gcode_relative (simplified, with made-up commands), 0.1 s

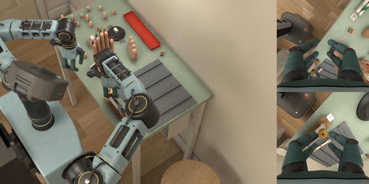R 386 141 869, 6 -6 -100, 68 73 0, 31, tips 19 -23 131, 19 23 131, -19 23 131, -19 -23 131. L 319 335 900, 0 0 -100, 84 54 0, 23, tips 19 20 131, 19 -20 131, -19 -20 131, -19 19 131. Base. Camera -35 -615 2227, 31 43 -85, 80 -59 -1

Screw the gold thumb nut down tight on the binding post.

T1 G91 G1 X0.5 Y4.1 Z0.1 A0.0 B0.1 C12.6 S30.6
